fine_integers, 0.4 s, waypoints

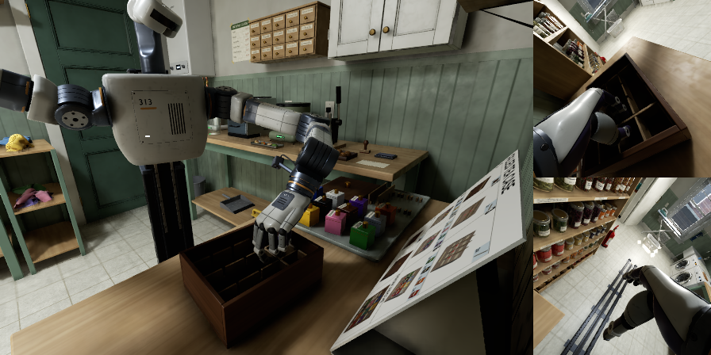R 445 -392 355, 0 0 -100, 42 -91 0, 96, tips 15 -12 123, 21 106 124, 4 106 125, -13 107 122, -28 104 102. L 592 104 56, 2 -5 -100, -16 99 -5, 14, tips 15 -32 124, 24 -61 126, 6 -61 125, -10 -41 63, -22 -40 57. Base. Camera 970 -127 376, -82 48 -32, 51 86 -1
44452,-39228,35466,-30676,-6743,12,9600,1495,-1205,12306,2111,10566,12424,395,10633,12532,-1254,10669,12162,-2814,10437,10222,59164,10444,5577,-2545,31184,-743,1393,1503,-3221,12422,2372,-6135,12552,614,-6094,12538,-978,-4082,6263,-2193,-3968,5692,0,0,0

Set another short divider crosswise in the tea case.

44436,-39235,35469,-30676,-6742,10,9600,1492,-1200,12307,2113,10562,12425,393,10631,12533,-1256,10666,12164,-2815,10434,10224,58821,11825,12247,-3220,31103,-749,1372,1508,-3193,12399,2372,-6091,12537,615,-6125,12494,-978,-4081,6532,-2093,-3968,5892,1,-7,1
